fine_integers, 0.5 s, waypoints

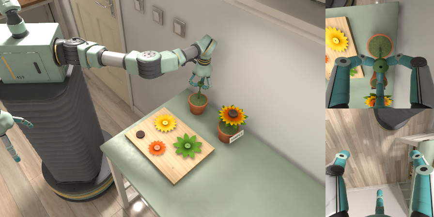R 450 43 302, 0 0 -100, 0 100 0, 142, tips 0 -82 147, 71 41 147, -71 41 147. L 67 784 186, 0 0 -100, -91 42 0, 27, tips 0 24 132, 18 -10 132, -18 -9 132. Base. Camera 986 568 1066, -66 2 -75, 3 100 0
45028,4349,30161,1,-31391,22,14210,0,-8182,14668,7069,4080,14675,-7069,4080,14674,6715,78445,18573,16978,-26429,-1,2685,0,2386,13220,1796,-1001,13189,-1765,-910,13163,0,0,0

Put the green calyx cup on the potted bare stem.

45033,4350,30157,2,-31392,2,14210,0,-8180,14669,7068,4079,14675,-7068,4079,14675,6658,78494,15106,16978,-26428,-2,1206,0,1594,12820,1393,-404,12885,-1433,-423,12875,0,-2,-3
